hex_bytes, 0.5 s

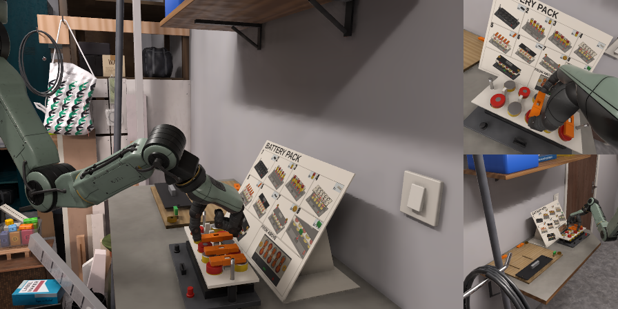R -27 349 796, -7 97 25, 96 0 28, 47, tips 19 11 149, 19 100 150, 8 54 79, -13 51 70. Base. Camera 453, 0 20 98, 100 -2 0

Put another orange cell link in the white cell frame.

7E080686A800800800BA5800800800800800800800800800800800800800800800
